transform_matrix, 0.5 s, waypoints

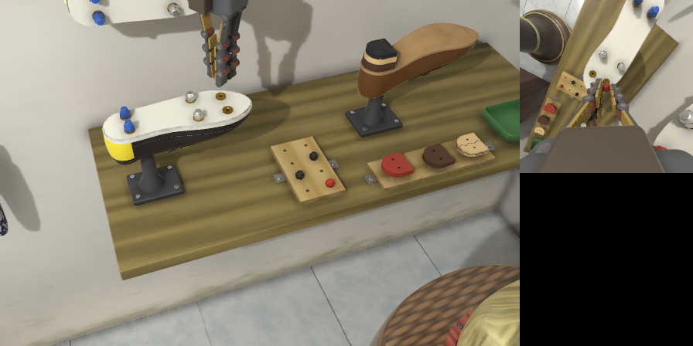R 660 93 227, 0 1 -100, 89 46 0, 14. Camera -60 391 787, 61 -32 -72, -45 -89 1
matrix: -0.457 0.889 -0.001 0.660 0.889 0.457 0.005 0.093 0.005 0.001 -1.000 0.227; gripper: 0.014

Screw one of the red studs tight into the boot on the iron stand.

matrix: -0.456 0.890 -0.001 0.660 0.890 0.456 0.005 0.092 0.005 0.001 -1.000 0.204; gripper: 0.009
